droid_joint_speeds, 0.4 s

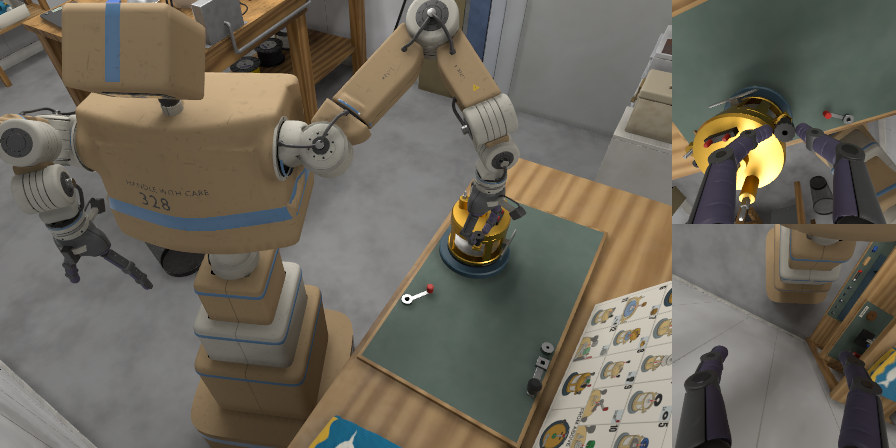R joints 134 13 -95 121 -70 38 114, 265 -101 286, 0 0 -100, 0 100 0, 126, tips 0 -74 146, 0 74 147. L joints 51 147 -84 123 -56 18 -148, -9 591 170, 0 0 -100, 74 -67 0, 26, tips 0 22 146, 0 -21 146. Torso joints 485. Base. Camera 727 460 999, -66 -16 -74, -15 98 -8

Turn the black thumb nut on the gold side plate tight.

[0.00, 0.00, 0.00, 0.00, 0.00, 0.00, 0.00, 0.00, 0.000, 0.000, 0.000, 0.000, 0.000, 0.000, 0.16, -0.03, 0.05, -0.01, -0.20, -0.04, 2.07, 0.77, 0.000, 0.003, 0.000, 0.000, 0.000, 0.000, 0.001, 0.000, 0.000, 0.000]
